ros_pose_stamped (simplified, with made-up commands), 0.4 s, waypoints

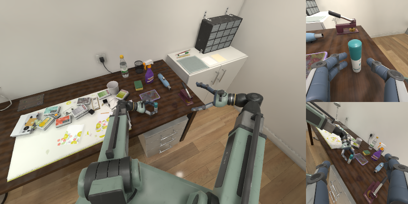R 541 -48 280, 9 94 -32, 91 5 41, 126, tips 0 -75 146, 12 74 147, -12 74 147. L 552 197 48, 51 -74 -43, -84 -53 -8, 46, tips 0 32 145, 12 -31 147, -12 -31 147. Camera 32 26 791, 60 21 -78, 34 -94 0
right_pose: {position: {x: 0.5407, y: -0.0476, z: 0.2799}, orientation: {x: -0.466, y: -0.667, z: -0.507, w: 0.286}}
right_gripper: {position: 0.1261}
right_thumb: {thumb_x: 0.0000, thumb_y: -0.0749, thumb_z: 0.1456}
right_index: {index_x: 0.0115, index_y: 0.0736, index_z: 0.1467}
right_middle: {middle_x: -0.0115, middle_y: 0.0736, middle_z: 0.1467}
left_pose: {position: {x: 0.5521, y: 0.1972, z: 0.0481}, orientation: {x: 0.729, y: -0.428, z: 0.484, w: 0.226}}
left_gripper: {position: 0.0457}
left_thumb: {thumb_x: 0.0000, thumb_y: 0.0317, thumb_z: 0.1453}
left_index: {index_x: 0.0115, index_y: -0.0312, index_z: 0.1468}
left_middle: {middle_x: -0.0115, middle_y: -0.0310, middle_z: 0.1467}

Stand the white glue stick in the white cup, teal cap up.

right_pose: {position: {x: 0.5407, y: -0.0478, z: 0.2799}, orientation: {x: -0.466, y: -0.667, z: -0.507, w: 0.286}}
left_pose: {position: {x: 0.5540, y: 0.1930, z: 0.0756}, orientation: {x: 0.844, y: -0.414, z: 0.309, w: 0.141}}
left_thumb: {thumb_x: 0.0000, thumb_y: 0.0327, thumb_z: 0.1452}
left_index: {index_x: 0.0115, index_y: -0.0307, index_z: 0.1470}
left_middle: {middle_x: -0.0115, middle_y: -0.0309, middle_z: 0.1468}
